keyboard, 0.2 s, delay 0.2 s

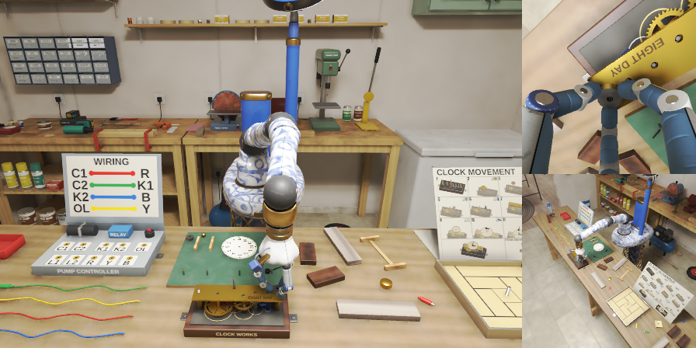R 39 552 633, 0 100 -1, -39 1 92, 20, tips 0 -17 146, 16 9 147, -15 9 146. Base. Camera 651, 0 38 93, 100 0 0

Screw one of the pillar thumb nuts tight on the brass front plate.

> q9 z4 thumb 0 -2 1 index 2 1 1 middle -2 2 1
